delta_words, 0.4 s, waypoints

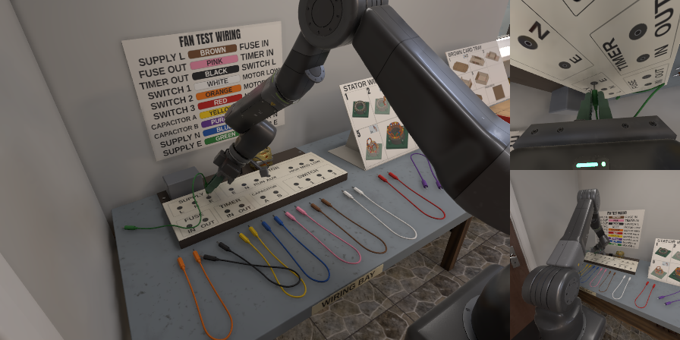R -170 446 706, -70 71 1, -2 -1 -100, 11. Base. Camera 1335, -4 49 87, 100 9 0

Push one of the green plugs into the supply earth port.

R down 17 tipaway 0 close 10 B500500500
